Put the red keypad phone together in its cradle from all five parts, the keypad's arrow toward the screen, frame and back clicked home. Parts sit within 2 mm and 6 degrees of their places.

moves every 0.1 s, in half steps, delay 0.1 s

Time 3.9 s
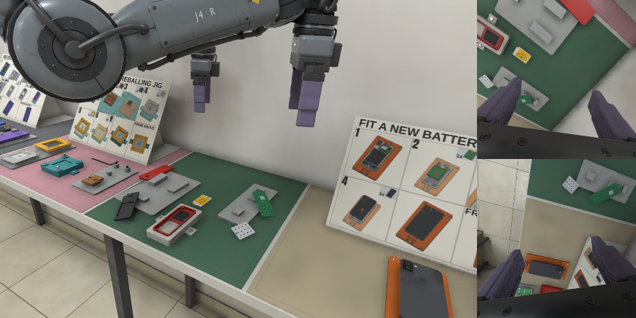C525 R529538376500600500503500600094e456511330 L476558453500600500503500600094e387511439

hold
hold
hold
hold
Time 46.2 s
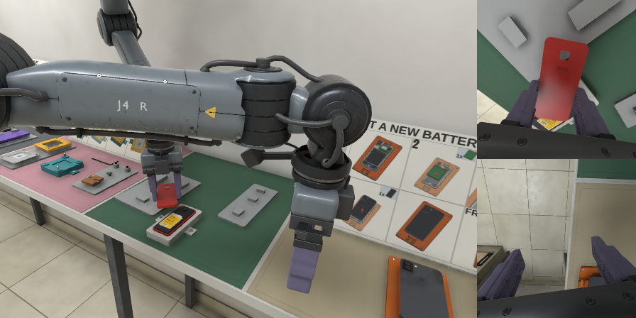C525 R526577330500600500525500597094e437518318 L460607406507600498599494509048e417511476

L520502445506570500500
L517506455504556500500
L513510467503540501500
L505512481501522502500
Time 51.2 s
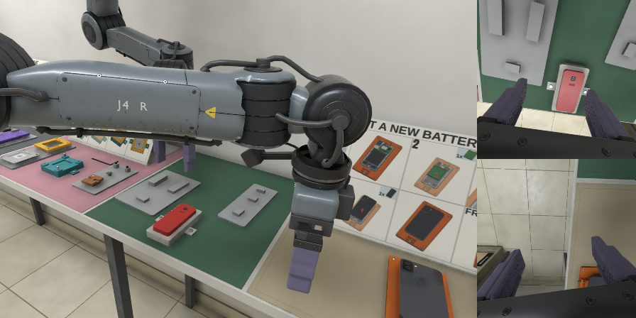C525 R526577330500600500525500597094e437518318 L463586414501600500589499454079e405511471

hold
hold
hold
hold
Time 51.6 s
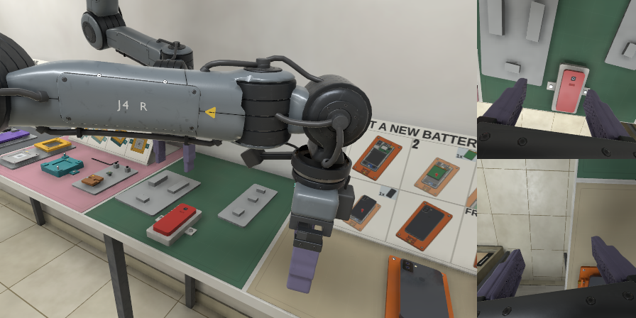C525 R526577330500600500525500597094e437518318 L463586414501600500589499454079e405511471

hold
hold
hold
hold
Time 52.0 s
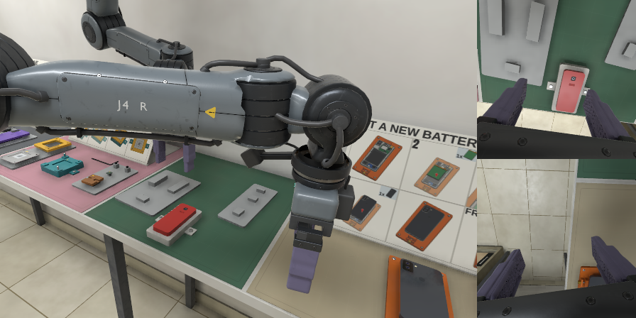C525 R526577330500600500525500597094e437518318 L463586414501600500589499454079e405511471

done
